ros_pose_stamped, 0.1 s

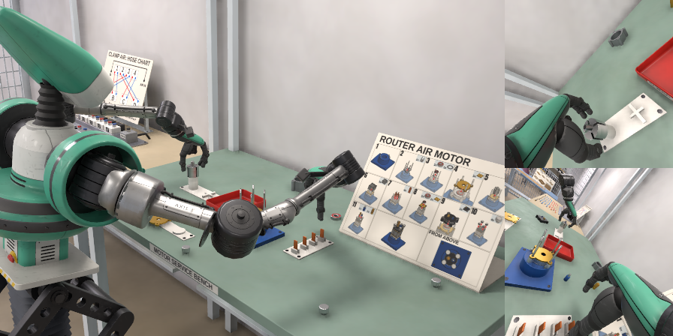R 611 -300 122, 14 30 -95, 40 86 33, 80, tips 15 -12 123, 21 60 125, 4 106 125, -13 107 122, -28 103 103. L 592 214 87, 0 15 -99, -100 0 0, 56, tips 14 -11 125, 24 -82 125, 6 -83 125, -10 -41 66, -21 -39 59. Base. Camera -436 -1230 722, 63 70 -34, 75 -66 1
right_pose: {position: {x: 0.6111, y: -0.2998, z: 0.1219}, orientation: {x: 0.212, y: 0.963, z: 0.161, w: 0.035}}
right_gripper: {position: 0.0803}
right_thumb: {thumb_x: 0.0155, thumb_y: -0.0124, thumb_z: 0.1229}
right_index: {index_x: 0.0208, index_y: 0.0597, index_z: 0.1251}
right_middle: {middle_x: 0.0035, middle_y: 0.1060, middle_z: 0.1253}
right_ring: {ring_x: -0.0130, ring_y: 0.1073, ring_z: 0.1219}
right_little: {little_x: -0.0277, little_y: 0.1030, little_z: 0.1030}
left_pose: {position: {x: 0.5924, y: 0.2140, z: 0.0870}, orientation: {x: -0.705, y: 0.705, z: 0.052, w: 0.052}}
left_gripper: {position: 0.0562}
left_thumb: {thumb_x: 0.0145, thumb_y: -0.0113, thumb_z: 0.1245}
left_index: {index_x: 0.0237, index_y: -0.0824, index_z: 0.1254}
left_middle: {middle_x: 0.0063, middle_y: -0.0826, middle_z: 0.1250}
left_ring: {ring_x: -0.0097, ring_y: -0.0406, ring_z: 0.0657}
left_little: {little_x: -0.0214, little_y: -0.0392, little_z: 0.0592}
base: {forward: 0.0000, left: 0.0000, turn_left: 0.000}

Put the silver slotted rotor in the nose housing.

right_pose: {position: {x: 0.6111, y: -0.3000, z: 0.1219}, orientation: {x: 0.212, y: 0.963, z: 0.161, w: 0.035}}
right_gripper: {position: 0.0805}
right_thumb: {thumb_x: 0.0155, thumb_y: -0.0125, thumb_z: 0.1231}
right_index: {index_x: 0.0205, index_y: 0.0600, index_z: 0.1258}
right_middle: {middle_x: 0.0036, middle_y: 0.1062, middle_z: 0.1253}
right_little: {little_x: -0.0280, little_y: 0.1046, little_z: 0.1026}
left_pose: {position: {x: 0.5919, y: 0.2145, z: 0.0871}, orientation: {x: -0.705, y: 0.705, z: 0.051, w: 0.052}}
left_gripper: {position: 0.0555}
left_thumb: {thumb_x: 0.0150, thumb_y: -0.0126, thumb_z: 0.1245}
left_index: {index_x: 0.0237, index_y: -0.0809, index_z: 0.1255}
left_middle: {middle_x: 0.0063, middle_y: -0.0811, middle_z: 0.1250}
left_ring: {ring_x: -0.0097, ring_y: -0.0406, ring_z: 0.0658}
left_little: {little_x: -0.0212, little_y: -0.0392, little_z: 0.0593}
